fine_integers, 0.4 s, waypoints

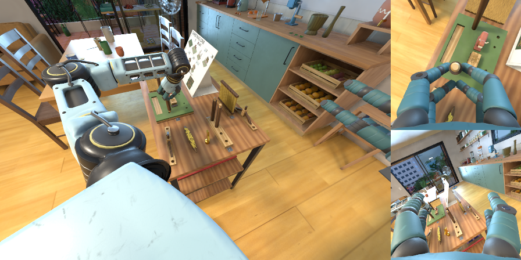R 440 5 386, 58 81 -7, 73 -56 -38, 112, tips 19 -66 131, 19 66 131, -19 66 131, -19 -66 131. L 359 567 147, -4 51 -86, 100 7 0, 14, tips 18 15 131, 19 -15 131, -19 -7 128, -19 8 128. Base. Head 49 50. Camera 103 60 540, 42 49 -77, 76 -65 0
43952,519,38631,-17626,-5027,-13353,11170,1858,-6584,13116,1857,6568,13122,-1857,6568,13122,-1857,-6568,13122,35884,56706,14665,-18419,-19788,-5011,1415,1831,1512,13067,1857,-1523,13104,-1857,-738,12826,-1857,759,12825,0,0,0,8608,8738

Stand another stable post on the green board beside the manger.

43944,521,38635,-17611,-5025,-13364,11170,1858,-6583,13116,1857,6567,13123,-1857,6567,13123,-1857,-6567,13123,35820,56701,13859,-18350,-19707,-5093,0,1831,713,12767,1857,-270,12604,-1857,-234,12628,-1857,255,12628,-1,1,1,8604,8735
